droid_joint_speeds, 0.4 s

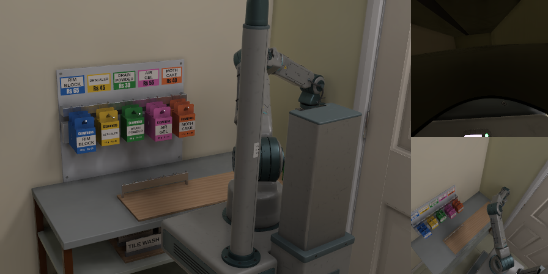R joints 31 58 -48 77 44 65 12, 392 -520 139, 0 0 -100, -99 10 0, 75. Torso joints 534. Base. Camera -882 835 818, 76 -54 -34, -57 -82 3

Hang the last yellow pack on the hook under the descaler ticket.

[0.05, 0.15, 0.12, 0.04, 0.08, -0.19, -0.05, 0.33, 0.000, 0.000, 0.000, 0.000]
